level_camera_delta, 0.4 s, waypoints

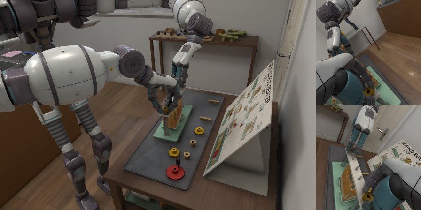R -4 452 686, 4 100 2, 88 -4 47, 16, tips 19 39 153, 34 75 154, 9 76 153. L 74 452 883, -3 100 -5, 56 5 82, 18, tips 21 -37 153, 33 -76 155, 8 -76 154. Base. Camera 605, -4 54 84, 100 6 0

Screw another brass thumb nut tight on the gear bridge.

R499499502499565500485t506517495i498491497m500495498 L500500500501565500485t502482495i499509497m500508497 B500500500
